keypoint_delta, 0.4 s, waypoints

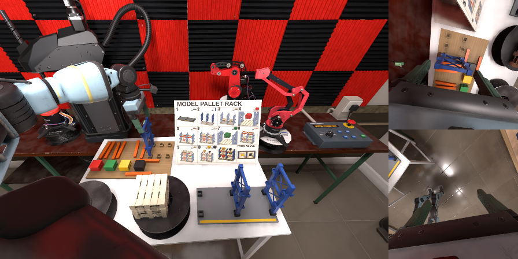R 473 292 -57, 1 100 0, 89 -1 -45, 110. L -218 406 535, 14 99 0, -1 1 -100, 104. Base. Head 27 40. Camera 605, 0 64 77, 100 0 0

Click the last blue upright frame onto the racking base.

R500500500 L500515500499500499499500499
